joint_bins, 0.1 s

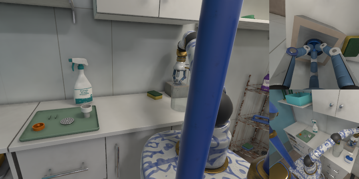R joints 25 52 -3 48 4 80 -103, 613 -269 95, 2 2 -100, 26 97 2, 6, tips 0 -11 146, 10 5 147, -10 5 147. Torso joints 449. Base. Camera -247 339 368, 90 -30 -32, -31 -95 3

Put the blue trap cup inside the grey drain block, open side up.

128 128 128 129 128 127 128 0 128 128 128 128 128 128 128 128 128 128 128 128 128
